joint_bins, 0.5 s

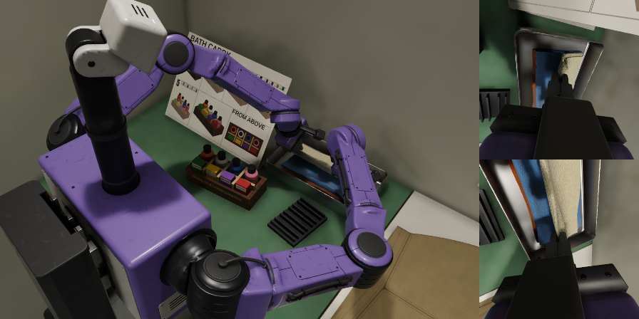R joints 77 28 98 78 -92 -85 -22, 656 -111 99, 40 6 -92, 90 15 40, 5. L joints 123 -3 29 80 109 44 -32, 629 70 100, 39 7 -92, 91 15 40, 5. Torso joints 718. Base. Camera -176 -579 1062, 47 53 -70, 75 -67 0

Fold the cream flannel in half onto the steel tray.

121 129 128 127 128 127 127 12 120 128 129 127 128 126 130 12 127 128 128 128
